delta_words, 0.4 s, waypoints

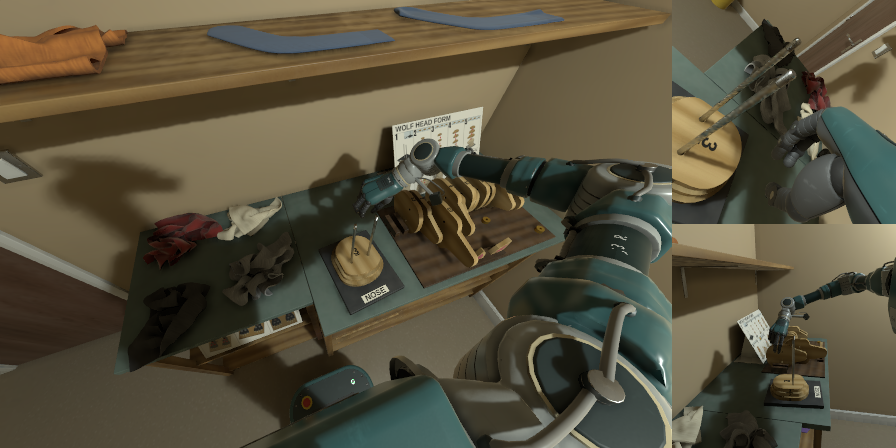R 95 523 434, -19 97 14, -93 -13 -34, 23, tips 15 28 124, 24 66 126, 6 66 125, -10 40 67, -22 39 59. Base. Head -20 53. Camera 719, 0 80 60, 100 0 0

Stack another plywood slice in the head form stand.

R right 0 tipaway 0 close 1t500500500i500500500m500500500r500500500l500500500 B500479500 E500500
